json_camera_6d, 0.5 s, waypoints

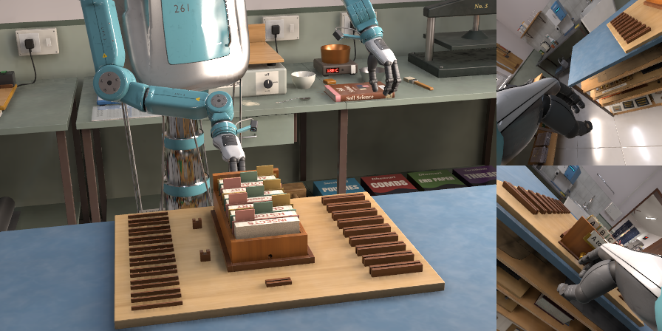R -26 60 1706, 7 99 13, 16 11 -98, 52, tips 32 19 123, 20 101 126, 4 71 126. L 369 -213 1963, 3 94 35, -57 -27 77, 29, tips 15 -25 124, 21 -69 125, 4 -69 125. Base. Camera 690, -3 -93 -36
{"right": {"position": [-0.026, 0.060, 1.706], "rotation": [0.984, -0.086, 0.153, 0.162, 0.115, -0.980], "gripper": 0.052, "thumb": [0.032, 0.019, 0.123], "index": [0.020, 0.101, 0.126], "middle": [0.004, 0.071, 0.126]}, "left": {"position": [0.369, -0.213, 1.963], "rotation": [-0.821, 0.223, -0.525, -0.570, -0.274, 0.775], "gripper": 0.029, "thumb": [0.015, -0.025, 0.124], "index": [0.021, -0.069, 0.125], "middle": [0.004, -0.069, 0.125]}, "base": [0.000, 0.000, 0.000]}

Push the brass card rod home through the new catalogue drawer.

{"right": {"position": [-0.030, 0.049, 1.722], "rotation": [0.985, -0.086, 0.151, 0.160, 0.114, -0.981], "gripper": 0.060, "thumb": [0.016, 0.009, 0.124], "index": [0.024, 0.084, 0.124], "middle": [0.006, 0.084, 0.125]}, "left": {"position": [0.369, -0.213, 1.963], "rotation": [-0.821, 0.223, -0.525, -0.570, -0.274, 0.775], "gripper": 0.029, "thumb": [0.015, -0.025, 0.124], "index": [0.021, -0.069, 0.125], "middle": [0.004, -0.068, 0.125]}, "base": [0.000, 0.000, 0.000]}
